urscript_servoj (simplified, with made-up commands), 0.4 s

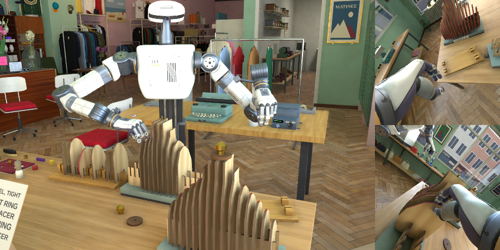R joints 52 48 -69 102 115 -33 -55, 504 -42 220, 8 49 -87, 21 84 50, 2, tips 15 42 123, 21 61 126, 3 59 125, -10 40 67, -22 39 60. L joints 4 43 26 125 44 -100 15, 440 439 293, 0 0 -100, -98 -17 0, 23, tips 15 -28 124, 23 -66 126, 6 -66 125, -10 -40 66, -21 -39 59. Torso joints 769. Base. Camera 1792 227 637, -96 -7 -26, -7 100 -1
right: servoj([0.9038, 0.8312, -1.2091, 1.7828, 2.0004, -0.5805, -0.9641])
right: rq_move(249)
right: set_thumb([0.015, 0.042, 0.123])
right: set_index([0.021, 0.061, 0.126])
right: set_middle([0.003, 0.059, 0.125])
right: set_ring([-0.010, 0.040, 0.067])
right: set_little([-0.022, 0.039, 0.060])
left: servoj([0.0632, 0.7487, 0.4566, 2.1853, 0.7634, -1.7464, 0.2536])
left: rq_move(195)
left: set_thumb([0.015, -0.028, 0.124])
left: set_index([0.023, -0.066, 0.126])
left: set_middle([0.006, -0.066, 0.125])
left: set_ring([-0.010, -0.040, 0.066])
left: set_little([-0.021, -0.039, 0.059])
set_torso([0.769])
set_base([0.000, 0.000, 0.0000])

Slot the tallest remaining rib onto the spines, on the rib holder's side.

right: servoj([0.8959, 0.8271, -1.2061, 1.7753, 2.0024, -0.5819, -0.9746])
right: rq_move(255)
right: set_thumb([0.015, 0.045, 0.122])
right: set_index([0.021, 0.059, 0.125])
right: set_middle([0.003, 0.058, 0.124])
right: set_little([-0.021, 0.039, 0.059])
left: servoj([0.0631, 0.7487, 0.4569, 2.1834, 0.7637, -1.7454, 0.2525])
left: rq_move(194)
left: set_thumb([0.015, -0.027, 0.125])
left: set_ring([-0.010, -0.040, 0.067])
